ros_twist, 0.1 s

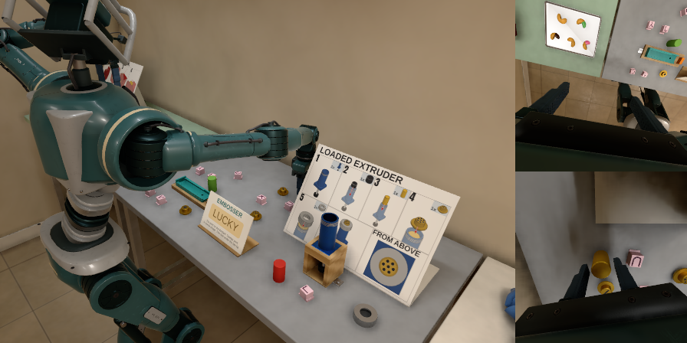R 619 -225 855, 0 -1 -100, -97 -23 0, 45. L 252 382 1181, 0 0 -100, 0 -100 0, 110. Base. Camera -285 -893 1546, 62 62 -49, 71 -70 1

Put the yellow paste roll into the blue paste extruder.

right_twist: {linear: {x: 0.000, y: 0.000, z: 0.000}, angular: {x: 0.00, y: 0.00, z: 0.00}}
right_gripper: {position: 0.028}
left_twist: {linear: {x: 0.000, y: 0.000, z: 0.000}, angular: {x: 0.00, y: 0.00, z: 0.00}}
left_gripper: {position: 0.110}
cmd_vel: {linear: {x: 0.000, y: 0.000}, angular: {z: 0.00}}
